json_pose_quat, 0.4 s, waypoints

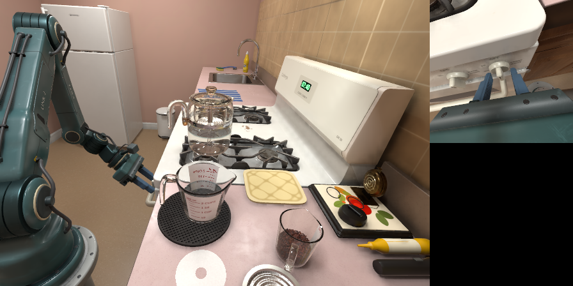R 306 149 840, 51 -52 -69, -71 -70 0, 40. Camera 48 -372 1308, 64 60 -47, 70 -71 5
{"arm": {"position": [0.306, 0.149, 0.840], "rotation": [0.153, 0.847, -0.356, 0.363], "gripper": 0.040}}

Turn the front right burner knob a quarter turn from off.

{"arm": {"rotation": [0.150, 0.849, -0.357, 0.360], "gripper": 0.008}}
